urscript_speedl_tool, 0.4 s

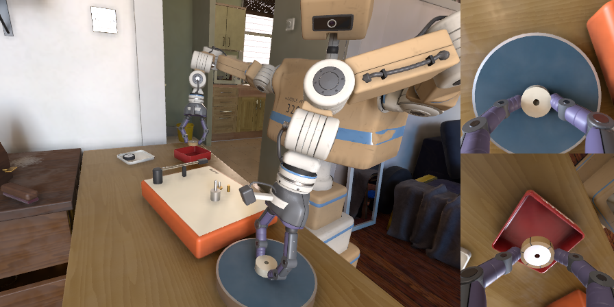R -133 280 967, -4 98 -21, 98 0 -19, 38, tips 0 -28 146, 0 27 147. L 81 318 357, -20 98 -7, -32 0 95, 29, tips 0 22 145, 0 -24 146. Base. Camera 356, 2 32 95, 100 -5 0

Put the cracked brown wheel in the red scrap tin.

speedl(in_tool([0.005, -0.005, 0.063, 0.00, 0.00, 0.00]), a=5) # right
rq_move(209) # right
set_thumb([0.000, 0.000, 0.000]) # right
set_index([0.000, 0.000, 0.000]) # right
speedl(in_tool([0.000, 0.000, 0.000, 0.00, 0.00, 0.00]), a=5) # left
rq_move(226) # left
set_thumb([0.000, 0.012, 0.005]) # left
set_index([0.000, -0.015, 0.010]) # left
set_base([0.000, 0.000, 0.000])
